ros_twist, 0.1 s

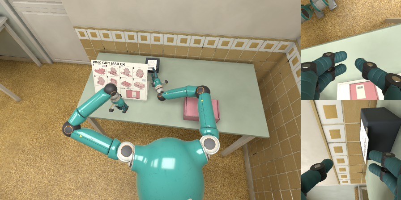R 743 20 110, 98 18 0, 0 0 -100, 57, tips 0 -37 145, 12 36 147, -12 36 147. L 400 262 172, -1 -9 -100, 52 85 -8, 12, tips 0 15 146, 12 -14 147, -12 -14 147. Base. Camera -140 84 1174, 51 -1 -86, -8 -100 -3

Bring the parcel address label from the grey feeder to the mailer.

right_twist: {linear: {x: 0.066, y: 0.009, z: -0.075}, angular: {x: 0.00, y: 0.00, z: 0.00}}
right_gripper: {position: 0.033}
right_thumb: {thumb_x: 0.000, thumb_y: 0.000, thumb_z: 0.000}
right_index: {index_x: 0.000, index_y: 0.000, index_z: 0.000}
right_middle: {middle_x: 0.000, middle_y: 0.000, middle_z: 0.000}
left_twist: {linear: {x: 0.000, y: 0.000, z: 0.000}, angular: {x: 0.00, y: 0.00, z: 0.00}}
left_gripper: {position: 0.012}
left_thumb: {thumb_x: 0.000, thumb_y: 0.000, thumb_z: 0.000}
left_index: {index_x: 0.000, index_y: 0.000, index_z: 0.000}
left_middle: {middle_x: 0.000, middle_y: 0.000, middle_z: 0.000}
cmd_vel: {linear: {x: 0.000, y: 0.000}, angular: {z: 0.00}}
